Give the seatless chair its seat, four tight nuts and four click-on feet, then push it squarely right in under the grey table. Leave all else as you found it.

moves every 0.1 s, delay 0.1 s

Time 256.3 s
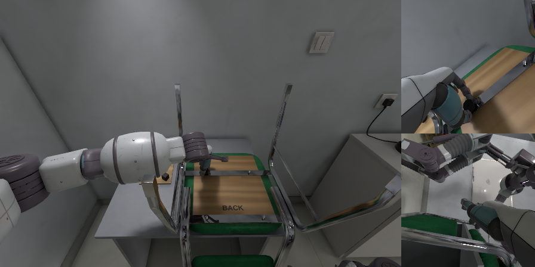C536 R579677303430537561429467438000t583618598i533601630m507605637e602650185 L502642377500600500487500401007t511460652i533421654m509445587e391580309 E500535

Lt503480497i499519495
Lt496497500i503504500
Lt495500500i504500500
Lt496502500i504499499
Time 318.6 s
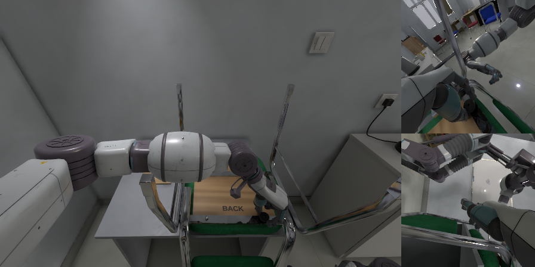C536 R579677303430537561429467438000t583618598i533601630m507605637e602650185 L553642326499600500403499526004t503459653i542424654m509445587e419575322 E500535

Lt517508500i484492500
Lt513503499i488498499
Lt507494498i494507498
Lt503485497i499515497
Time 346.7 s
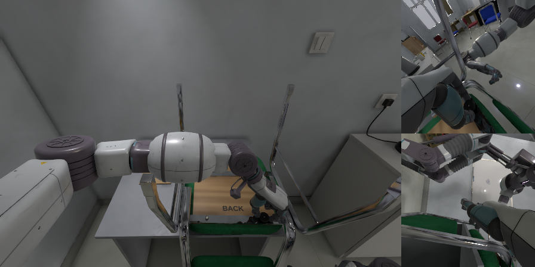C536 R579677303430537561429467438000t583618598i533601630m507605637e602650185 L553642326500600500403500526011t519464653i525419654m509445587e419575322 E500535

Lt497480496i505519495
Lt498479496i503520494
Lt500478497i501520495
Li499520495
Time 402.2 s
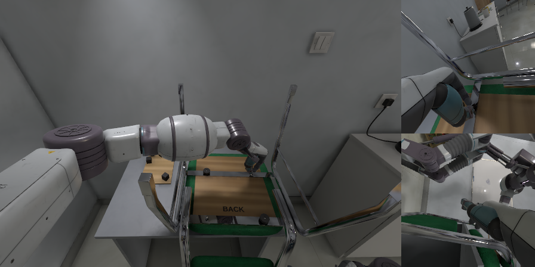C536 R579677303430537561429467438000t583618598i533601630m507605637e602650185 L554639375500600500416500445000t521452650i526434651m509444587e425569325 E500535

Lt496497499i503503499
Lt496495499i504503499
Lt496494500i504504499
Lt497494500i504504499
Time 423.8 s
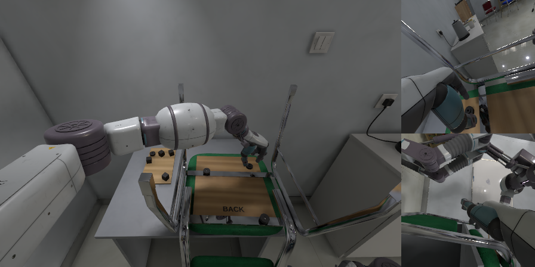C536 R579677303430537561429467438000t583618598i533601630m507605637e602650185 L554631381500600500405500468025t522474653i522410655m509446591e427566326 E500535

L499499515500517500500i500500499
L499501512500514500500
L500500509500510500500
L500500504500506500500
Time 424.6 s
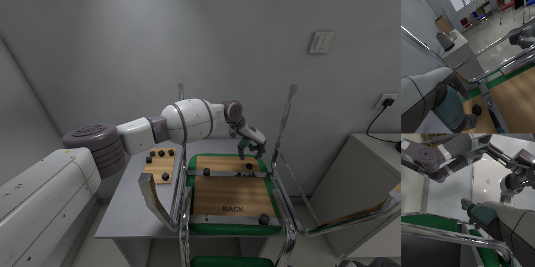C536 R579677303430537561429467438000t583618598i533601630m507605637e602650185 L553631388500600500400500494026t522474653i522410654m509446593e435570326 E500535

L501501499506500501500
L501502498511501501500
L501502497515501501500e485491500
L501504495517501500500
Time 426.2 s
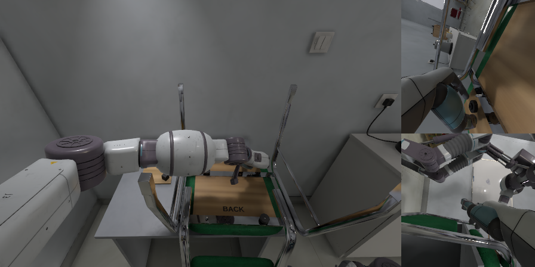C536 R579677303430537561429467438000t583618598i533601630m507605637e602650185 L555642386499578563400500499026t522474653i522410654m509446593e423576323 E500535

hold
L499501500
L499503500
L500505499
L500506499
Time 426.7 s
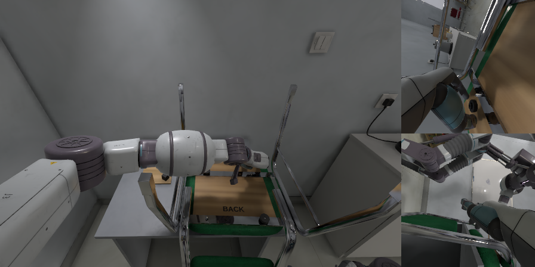C536 R579677303430537561429467438000t583618598i533601630m507605637e602650185 L555642386499578563400500499026t522474653i522410654m509446593e423576323 E500535

L500505499
L500504500
hold
hold
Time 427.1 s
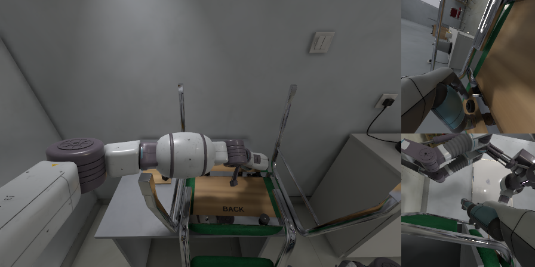C536 R579677303430537561429467438000t583618598i533601630m507605637e602650185 L555644386499578563400500499026t521474653i522410654m509446593e423578322 E500535

L500500500t500497500i500502500m500500499
Lt501493499i501506499m500500497
Lt501489498i501510498m500501496
Li501509499m500501496
Lt500494499m500500496
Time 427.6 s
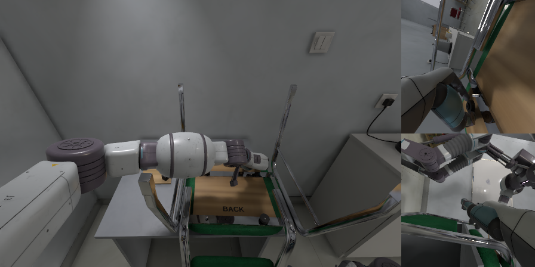C536 R579677303430537561429467438000t583618598i533601630m507605637e602650185 L555644386499578563400500499014t522466652i523418653m509446590e423578322 E500535

Lt500495500i501505500m500500496
Lt500498500i500502500m500500496
Lt500496499i500504499m500500496
Lt500495499m500500496
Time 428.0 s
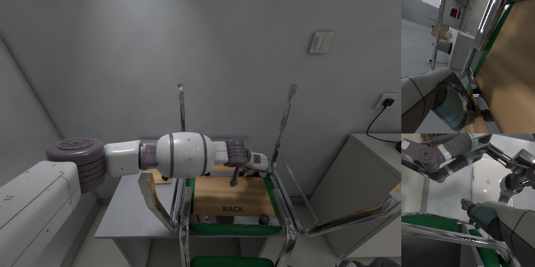C536 R579677303430537561429467438000t583618598i533601630m507605637e602650185 L555644386499578563400500499012t522465652i523419654m509447585e423578322 E500535

Lt500492499i501507499m500500496
Lm500499497
Lt501492499i501508499m500499498
Lt501491498i501509498m500498498
L500498500t501490498i501510498
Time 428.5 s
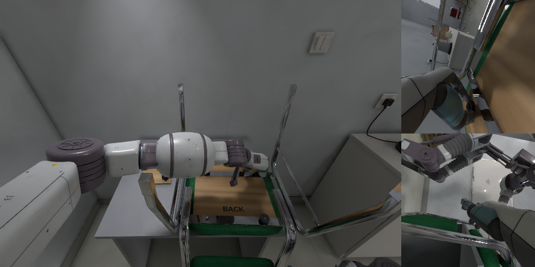C536 R579677303430537561429467438000t583618598i533601630m507605637e602650185 L555644386499578563400500499012t521464652i523419654m509446580e423578322 E500535

L500494500
L500487500t501489498
L500480500
L500481500
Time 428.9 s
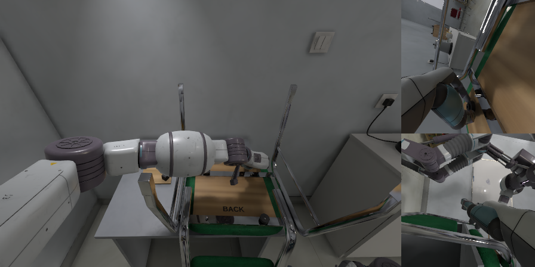C536 R579677303430537561429467438000t583618598i533601630m507605637e602650185 L555641386499578563400500499012t522464653i523420655m509444578e423576322 E500535

L500490500
hold
hold
hold
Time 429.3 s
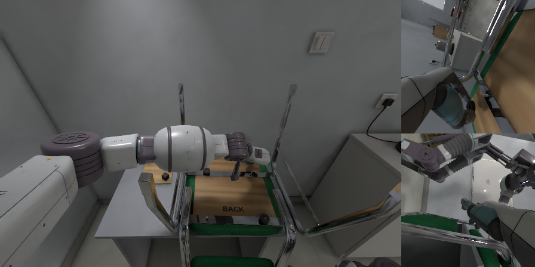C536 R579677303430537561429467438000t583618598i533601630m507605637e602650185 L555637386499578563400500499011t522464653i523420655m509444578e422573323 E500535

L500494500
L500489500
L500490500
hold
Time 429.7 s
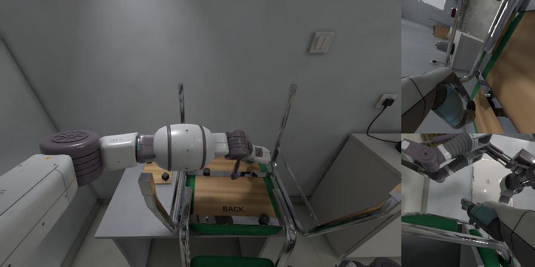C536 R579677303430537561429467438000t583618598i533601630m507605637e602650185 L555634386499578563400500499011t522464653i523420655m509444578e422572323 E500535

hold
hold
L497495496
L492489491
L483481485499499500500
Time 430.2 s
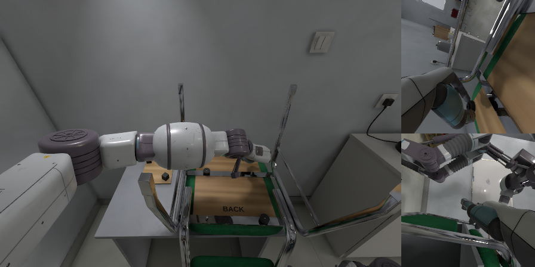C536 R579677303430537561429467438000t583618598i533601630m507605637e602650185 L554633385499578563400500499011t522464653i523420655m509444578e421572323 E500535

L474476481498499500500e471484496
L465475483494499500500e465476495
L458477488489498501500e462471493
L452479494485498502500e462468491
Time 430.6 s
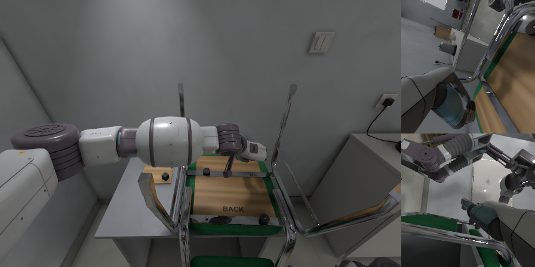C536 R579677303430537561429467438000t583618598i533601630m507605637e602650185 L545624378499580560400500498011t522464653i523420655m509444578e410566322 E500535

L448481498483499502500e462468489
L447483500483499502500e463473487
L447483501482498502500e466478486
L447482501482498502500t502490497
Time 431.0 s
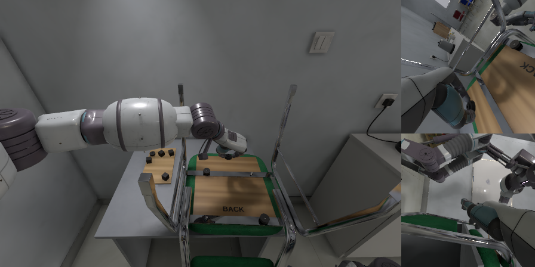C536 R579677303430537561429467438000t583618598i533601630m507605637e602650185 L524617375496591542400497496011t522464653i523420655m509444578e394554317 E500535

L447483501482498503500
L447484500482499503500
L447484500482499502500e479493487
L447484500482498502500e480493487
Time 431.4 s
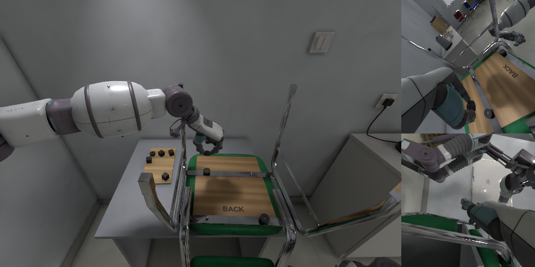C536 R579677303430537561429467438000t583618598i533601630m507605637e602650185 L502610374493598519400493495011t522464653i523420655m509444578e382549311 E500535

L447486501482498502500e484494489
L447492501482499502500e486499490
L448500500482500501500e488504491
L448511499481500499500e489511491
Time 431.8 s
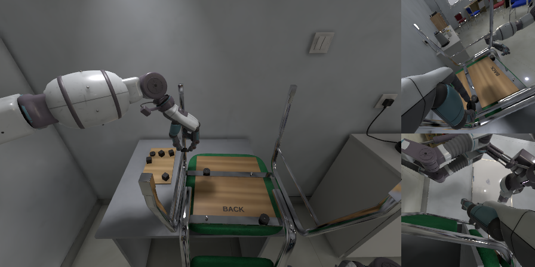C536 R579677303430537561429467438000t583618598i533601630m507605637e602650185 L483605373491600498401491495011t522464653i523420655m509444578e375548305 E500535

L449519499481500498500e491514492
L450526498481500497500e494518494
L453530497481500497500e498520496
L459534495481500497500e503522500
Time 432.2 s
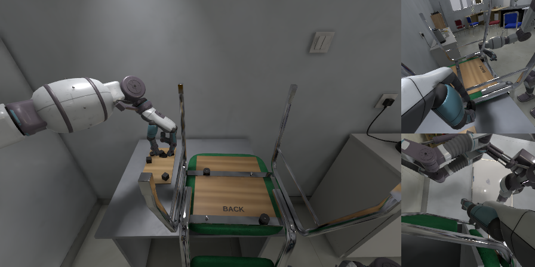C536 R579677303430537561429467438000t583618598i533601630m507605637e602650185 L462610370493596472400492497011t522464653i523420655m509444578e370553301 E500535

L466540492481500498500e507525502
L474547488480500499500e510527502
L478550486481500499500e514530505
L481552486481500498500e517532505
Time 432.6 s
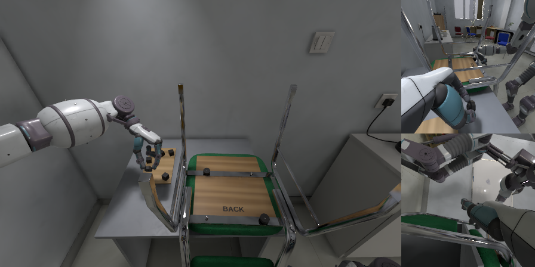C536 R579677303430537561429467438000t583618598i533601630m507605637e602650185 L445626365498583445400497499011t522464653i523420655m509444578e372563301 E500535

L482552486483500498500e519533505
L485550488486500499500e521531505
L489545491489500500500e521528505
L494535495494501500500e518521505
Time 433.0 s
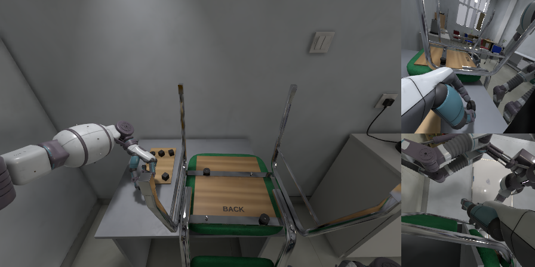C536 R579677303430537561429467438000t583618598i533601630m507605637e602650185 L437647359501567426400500499011t522464653i523420655m509444578e379577303 E500535

L498523497e512513503
L500510500e506504502
L500504499500500501500
hold
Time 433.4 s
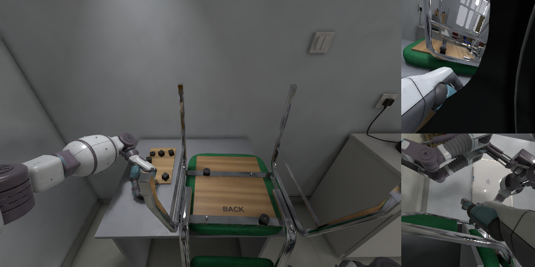C536 R579677303430537561429467438000t583618598i533601630m507605637e602650185 L436657357501563422400500499011t522464653i523420655m509444578e385583304 E500535

hold
hold
Lt501491498i502511497
L500501500
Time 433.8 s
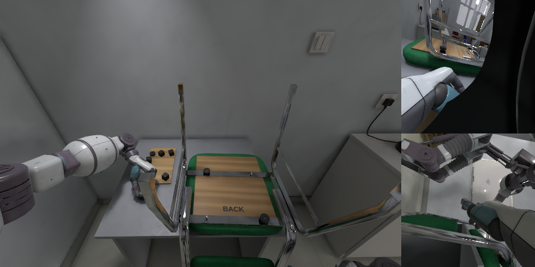C536 R579677303430537561429467438000t583618598i533601630m507605637e602650185 L436657357501563422400500499011t522464653i523420655m509444578e385583304 E500535

L500503500
L500505500
L500506500
L500505500
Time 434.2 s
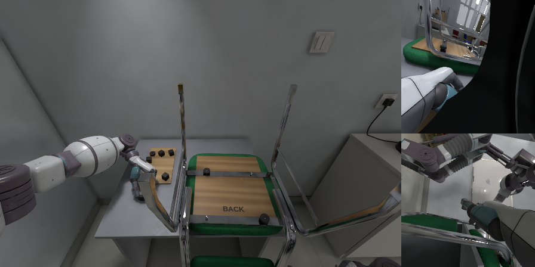C536 R579677303430537561429467438000t583618598i533601630m507605637e602650185 L436659357501563422400500499012t522464653i523420654m509444578e385583304 E500535

L501505500
L501504500
L500500500
hold
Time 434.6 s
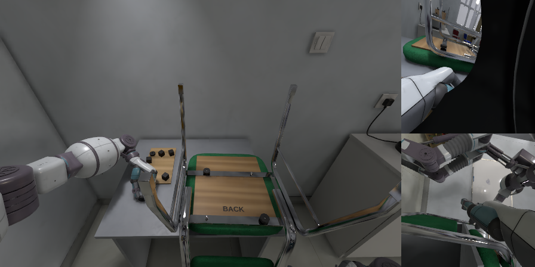C536 R579677303430537561429467438000t583618598i533601630m507605637e602650185 L436660357501563422400500499012t524464653i524421654m509444578e386585305 E500535

hold
hold
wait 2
Lt499490498i501509498
Lt499496499i500504499
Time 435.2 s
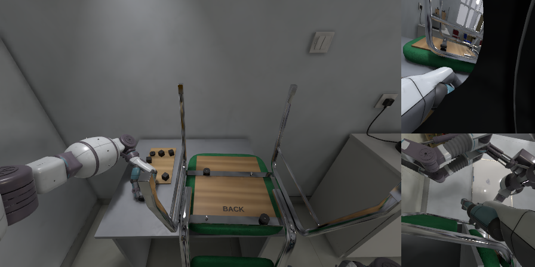C536 R579677303430537561429467438000t583618598i533601630m507605637e602650185 L436660357501563422400500499012t523464653i524421654m509444578e386584304 E500535

Lt501500500i500499500
Lt501500500
Lt500501500
Li500499500
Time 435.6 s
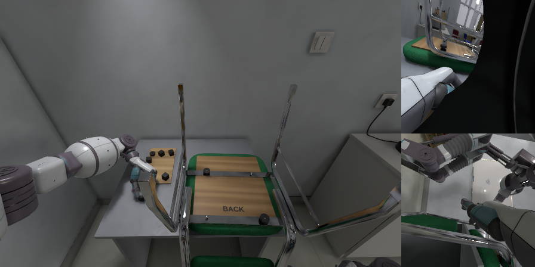C536 R579677303430537561429467438000t583618598i533601630m507605637e602650185 L436660357501563422400500499014t524466653i523419654m509444578e386584304 E500535

Lt500502500i500498500
Lt499506500i499494500m500501502
Lt499509500i499492500m500501507
Lt499507500i499493500m500502509
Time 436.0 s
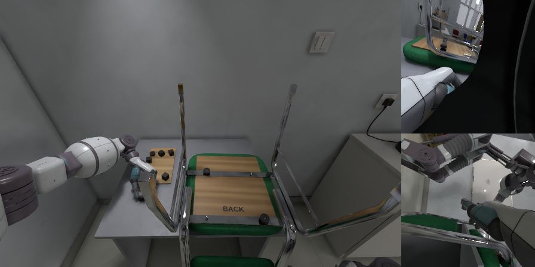C536 R579677303430537561429467438000t583618598i533601630m507605637e602650185 L436660357501563422400500499018t523468653i523416654m509444579e386584304 E500535

Lm500501509
Lt499501500m499500507
hold
Lm500499503
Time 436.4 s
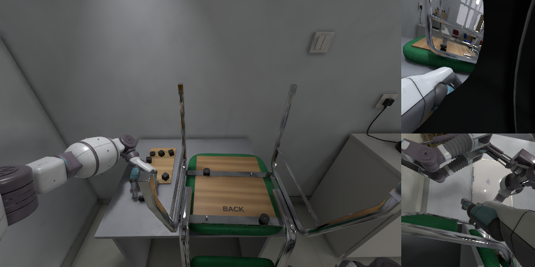C536 R579677303430537561429467438000t583618598i533601630m507605637e602650185 L436660357501563422400500499027t522475653i522409654m509446590e386584304 E500535

hold
Lm500500501
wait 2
L500496500501500500500
L500491500502500500500
L500485499505500500500
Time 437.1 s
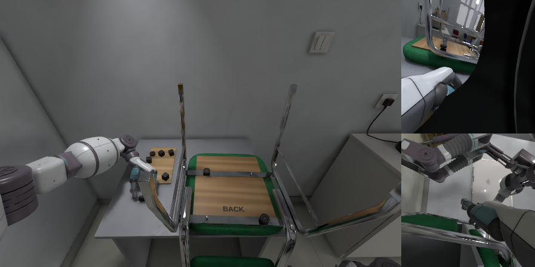C536 R579677303430537561429467438000t583618598i533601630m507605637e602650185 L436660357501563423400500499028t521475653i522409654m508446593e385584304 E500535

L500483497509500500500
L500484496513500499500
L500488495517499499500
L500490495519499500500e465482477
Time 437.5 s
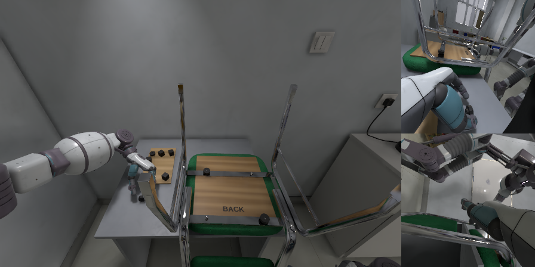C536 R579677303430537561429467438000t583618598i533601630m507605637e602650185 L436654357500572431400500500028t521475653i522409654m508446593e376579300 E500535

L500490494519499500500e467482477
L500492494519500499500e470485476
L500495494519500499500
L499496495519500499500
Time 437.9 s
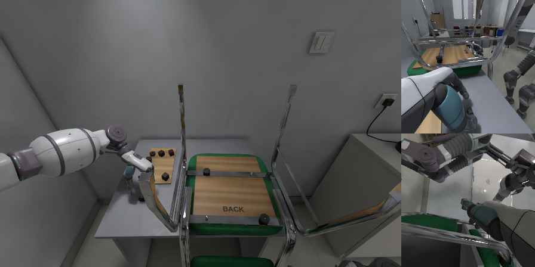C536 R579677303430537561429467438000t583618598i533601630m507605637e602650185 L436651355500588453400499499028t521475653i522409654m508446593e363572290 E500535

L499498495519499499500
L499500496519499499500
L500500496519500500500
L500500496519500500500e480492475
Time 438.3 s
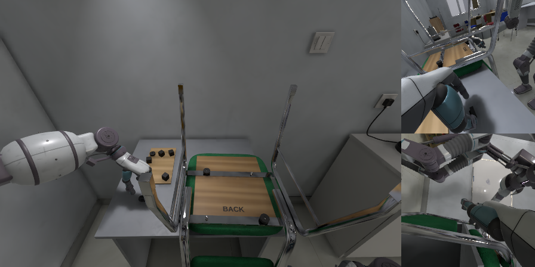C536 R579677303430537561429467438000t583618598i533601630m507605637e602650185 L436650355500598479400500499028t521475653i522409654m508446593e353570279 E500535

L500500495519500500500
L499501495519500499500
L500501495519500499500
L500502495518500500500
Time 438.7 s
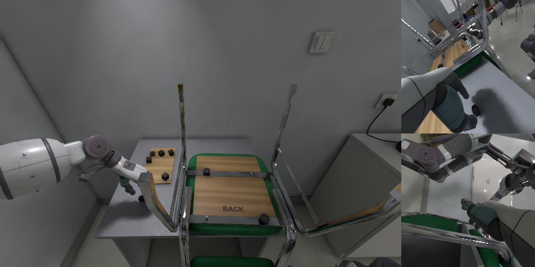C536 R579677303430537561429467438000t583618598i533601630m507605637e602650185 L436650354500600506400500499028t521475653i522409654m508446593e345567269 E500535

L500502496517500500500
L500501497514500499500
L500501498510500499500
L500500499506500500500
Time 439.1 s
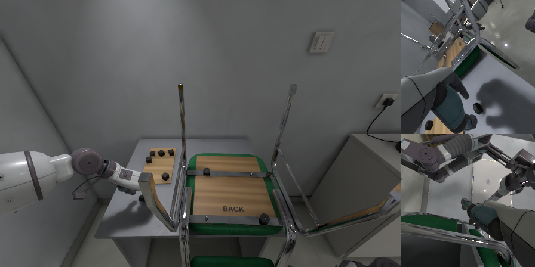C536 R579677303430537561429467438000t583618598i533601630m507605637e602650185 L436651353500596530400500499028t521475653i522409654m508446593e340566260 E500535

hold
hold
L500502499503500500500
L500503498507499500500
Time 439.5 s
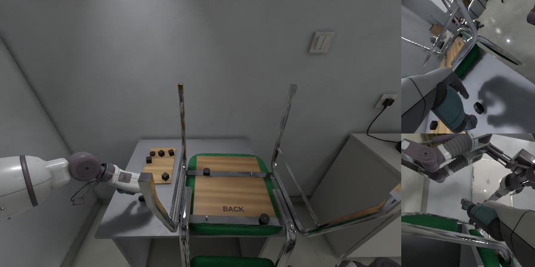C536 R579677303430537561429467438000t583618598i533601630m507605637e602650185 L436651353500594535400500499028t521475653i522409654m508446593e339566258 E500535

L499504496512498500500e494496487
L500504495516497501500
L501505495518497501500
L502506495518497500500
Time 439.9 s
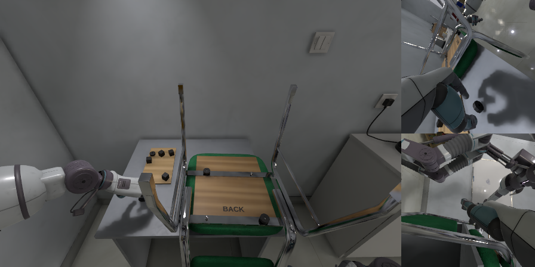C536 R579677303430537561429467438000t583618598i533601630m507605637e602650185 L436652353498587549400499496028t521475653i522409654m508446593e337565253 E500535

L502507496517497500500
L501509495515498500500
L501513497510499500500e500523484
L500516499e502520490
